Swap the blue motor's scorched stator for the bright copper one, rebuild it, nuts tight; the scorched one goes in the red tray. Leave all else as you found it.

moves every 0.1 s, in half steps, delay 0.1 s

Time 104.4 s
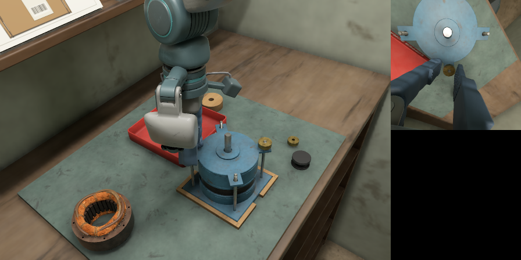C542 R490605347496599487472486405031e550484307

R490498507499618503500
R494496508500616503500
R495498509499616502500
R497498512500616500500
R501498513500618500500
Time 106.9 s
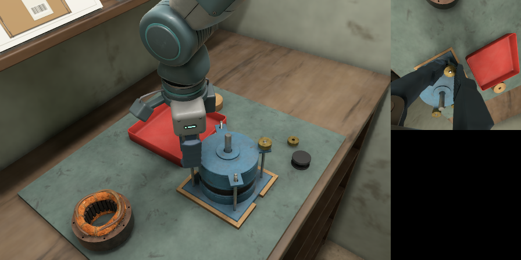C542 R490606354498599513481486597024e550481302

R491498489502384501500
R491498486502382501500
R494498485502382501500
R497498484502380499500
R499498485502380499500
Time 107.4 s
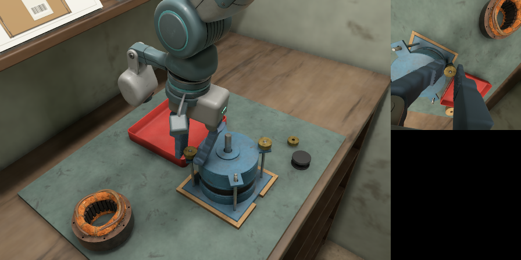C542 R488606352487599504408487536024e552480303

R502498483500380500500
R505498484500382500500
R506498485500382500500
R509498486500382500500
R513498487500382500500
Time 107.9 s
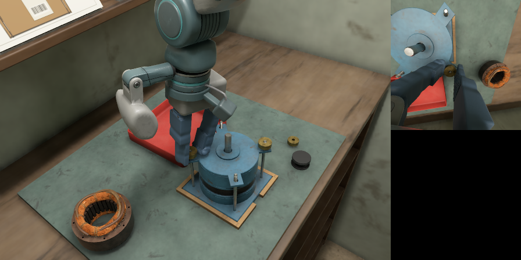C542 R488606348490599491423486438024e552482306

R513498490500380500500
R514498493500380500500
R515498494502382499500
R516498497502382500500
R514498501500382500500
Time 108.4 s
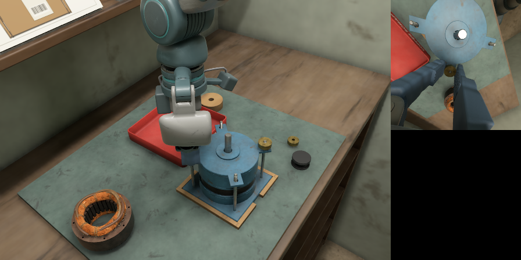C542 R491606347502599486515486402024e549485307

R514498503500380500500
R511498505500380500500
R509498507501382498500
R506498508502382499500
R505498509502382499500
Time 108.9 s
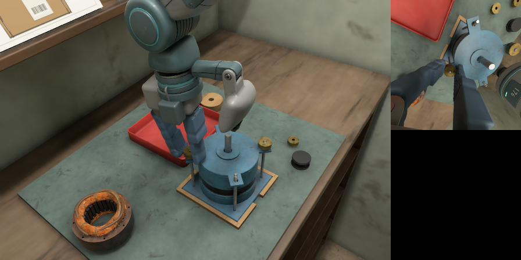C542 R494606349513599495592486463024e547486306

R501498510500380500500
R499498510500380500500
R497498508502380500500
R494498506502388501500
R496498502501428498500
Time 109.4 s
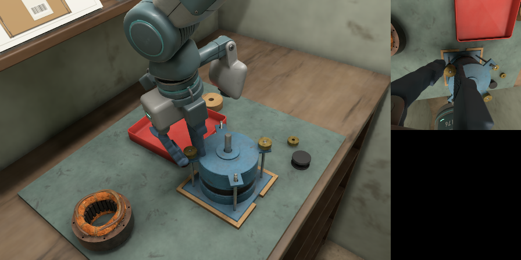C542 R494606353511599508578486561024e547484303

R499498499501470499500
hold
R502498496
hold
R502498496500502500510
R502498496500502500507
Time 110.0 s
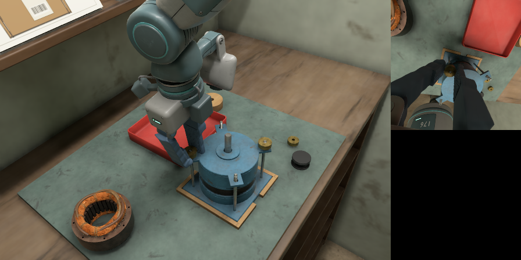C542 R493606353509599510562486577024e548483302

hold
hold
hold
hold
R503496495501518502500
R506496492501548502500
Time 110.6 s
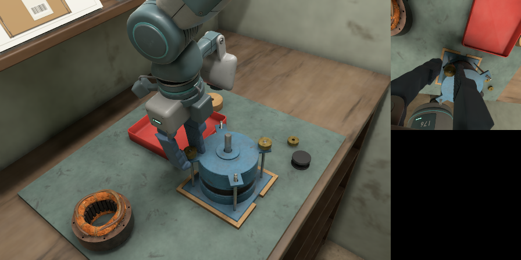C542 R493606353509599510562486577031e548483303

R509496489500578500500
R508496488500602500500
R507496486500614500500
R503498482499616502500
R502498482500616500500
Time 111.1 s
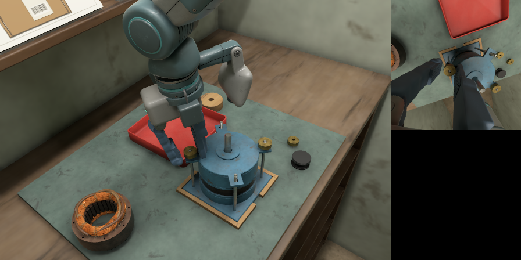C542 R495605351514599503597486520031e547484304

R498498484500616500500
R495498485498618500500
R492498486498618501500
R489496488498616501500
R488496489500616500500
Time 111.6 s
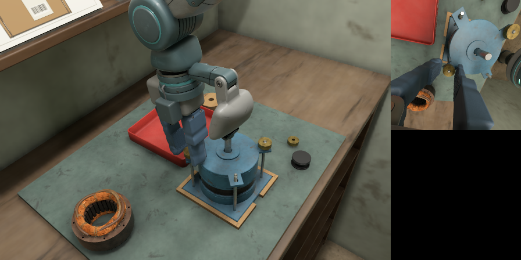C542 R494605347510599490567486427031e548486307

R488496493500616500500
R486498497499616502500
R486498500500616502500
R486496503500618502500
R489496505500618500500
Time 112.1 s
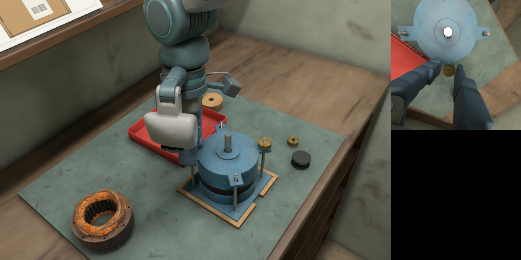C542 R490605347496599486472486405031e550484307

R490496507501616502500
R492498509500616503500
R494496511499616502500
R498498513500616500500
R501496513500616500500
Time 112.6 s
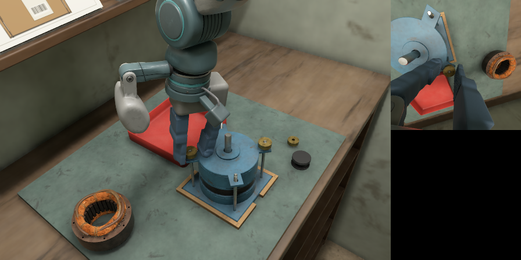C542 R487605349487599496404486475031e552481305

R503496512500618502500
R508496511500618502500
R511498511500618500500
R513498509500616500500
R514498506500616500500
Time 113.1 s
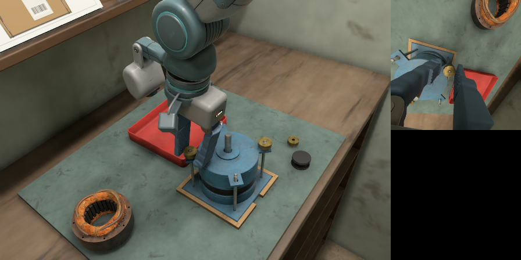C542 R488605353490599509429486569031e552480302

R514498500500618500500
R514500497500594500500
R509500496502550500500
R504498496
hold
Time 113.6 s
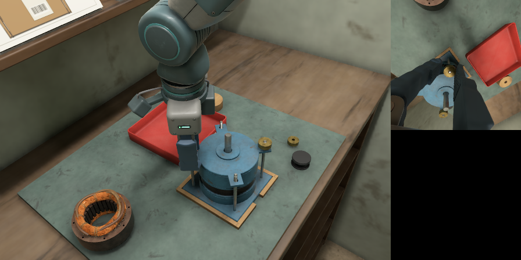C542 R491606354500599514503486599031e550481302

hold
R502498496500498498469
hold
R502498496500500500500
hold
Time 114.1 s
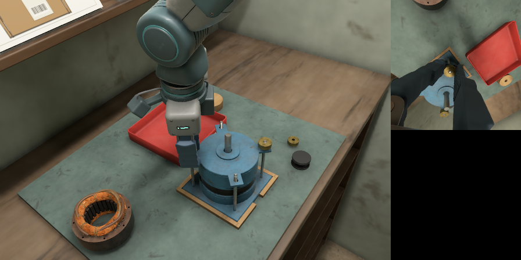C542 R491606354501599514503486599024e550481301

hold
hold
R500496496500488500500
R498496496500466500500
R494496494500436500500
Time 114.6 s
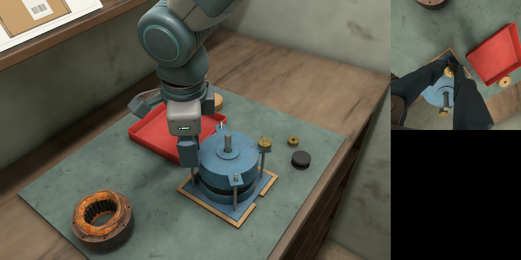C542 R491606354500599514498486599023e550481301

R490496493500406500500
R490496490500388500500
R490496487500382500500
R493496486500380500500
R496496484501380499500
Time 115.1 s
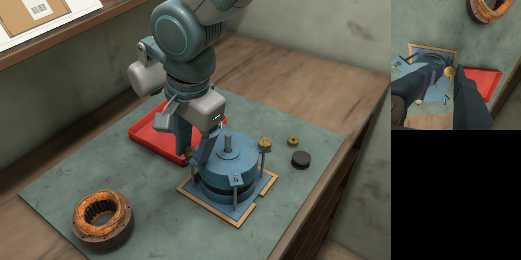C542 R488606352489599508423487562023e552480302

R497496485502382499500
R500496483500382500500
R503496483500382500500
R507496484500380500500
R508496484500380500500
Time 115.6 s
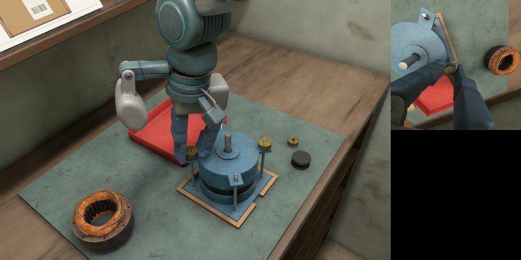C542 R488606349488599495407487464023e552481305

R512496486500382500500
R513496487500382500500
R515496490500382500500
R515496494500380500500
R515496496500380500500
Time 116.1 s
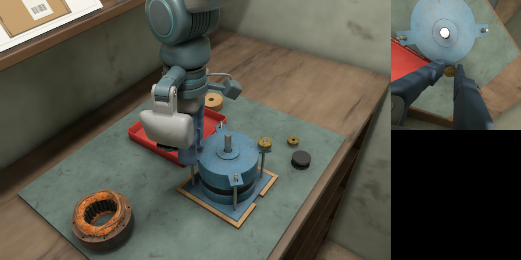C542 R490606347498599486484486402023e550484307

R516496499500382500500
R514496502500382500500
R513496505500382500500
R510496506501380498500
R509496508501380499500
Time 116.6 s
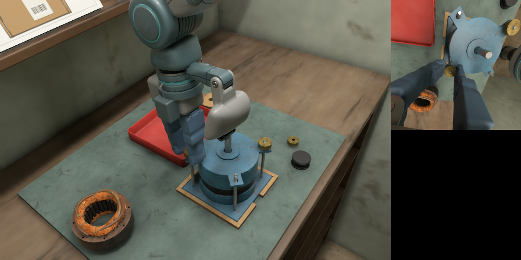C542 R493606348511599491576486437023e547486307

R506496508502380499500
R504496509500382500500
R500496510500382500500
R498496510502380500500
R494496509502380500500
